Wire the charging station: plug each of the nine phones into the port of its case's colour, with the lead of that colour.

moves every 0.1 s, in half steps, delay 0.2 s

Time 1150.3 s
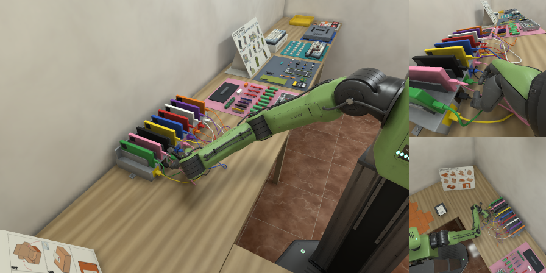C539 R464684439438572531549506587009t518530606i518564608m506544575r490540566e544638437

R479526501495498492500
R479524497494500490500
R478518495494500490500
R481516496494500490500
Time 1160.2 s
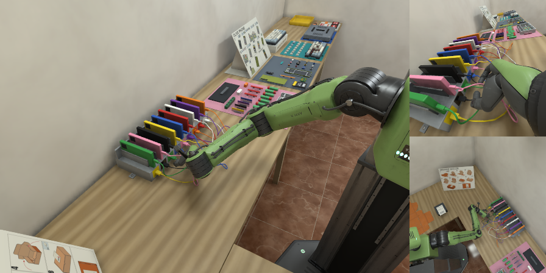C539 R470673434434568533548505587009t518530607i518565607m506543574r490540566e545636441

hold
R500498500500498500500i500500499
R504484495504488502500t499491501i499509499
R511468491508480505500t498486502i498515501
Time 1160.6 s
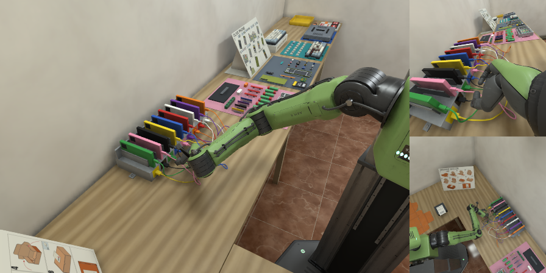C539 R470672433434568533549504587009t518530607i517564608m507543574r490540566e545636441

R511462488509476504500
R510464489509478504500t499492500
R510468489509480504500
R510468486509480504500
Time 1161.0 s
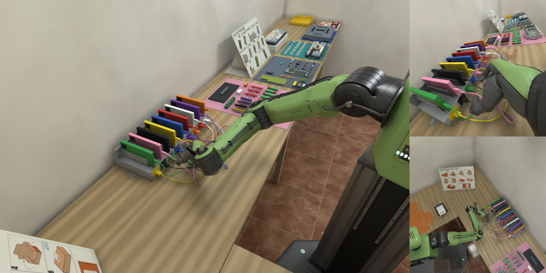C539 R472666431429565527536500593029t516517609i516578609m506543574r490540566e546630447

R511468488509480504500
R510466489511480502500
R510466489513480501500
R509468487513480499500
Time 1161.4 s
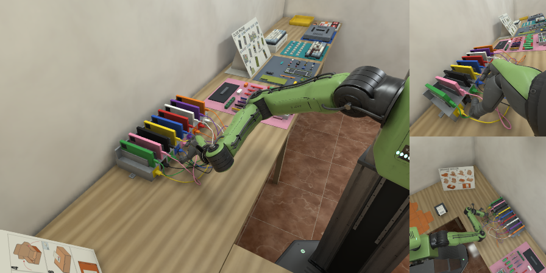C539 R474659429424561521522495597032t516514608i516579609m506543574r490540566e546623453

R510472489513482499500
R509474492513484499500
R507476493514484500500
R505478492512486500500
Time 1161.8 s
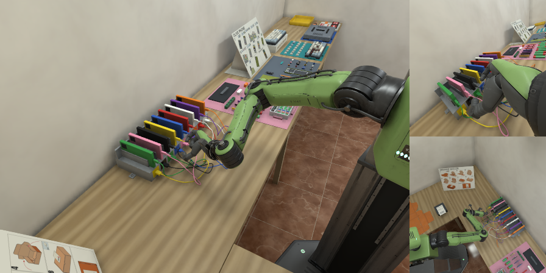C539 R476652426421560516509485599032t516514608i516579609m506543574r490540566e544614456

R503486493507490500500
hold
hold
hold
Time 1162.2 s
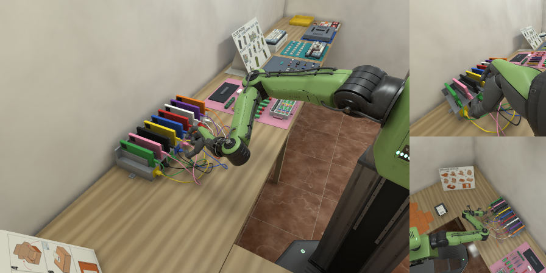C539 R477649425420558513500478598032t516514608i516579609m506543574r490540566e542609458

hold
hold
hold
hold
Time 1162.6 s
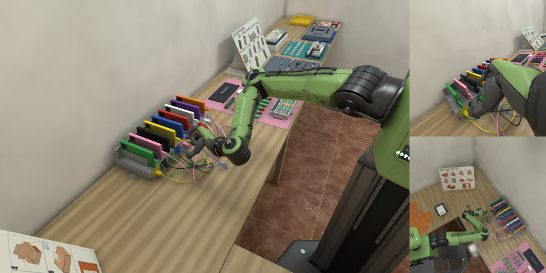C539 R477649425420558513500478598032t516514608i516579609m506543574r490540566e542609458

hold
hold
hold
hold
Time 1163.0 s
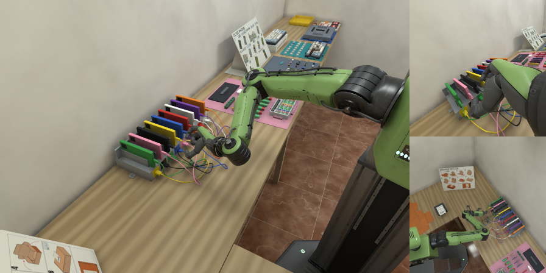C539 R477649425420558513500478598032t516514608i516579609m506543574r490540566e542609458

done
